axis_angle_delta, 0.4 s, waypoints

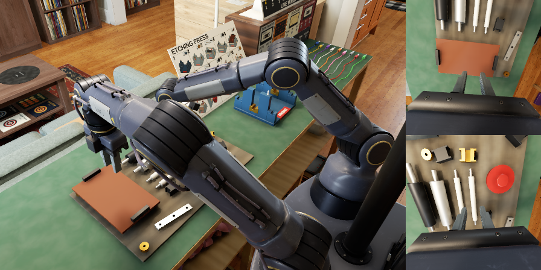R 518 63 94, -1 0 -100, -100 1 1, 30. L 555 261 177, 0 0 -100, -100 0 0, 29. Base. Camera -5 576 773, 48 -60 -64, -77 -63 1

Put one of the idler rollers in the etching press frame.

right position: 0.0 0.2 -2.3; rotation: 0.52 -0.79 -0.32 0.3
left position: 0.0 0.0 0.0
base: 0.0 0.0 0.0
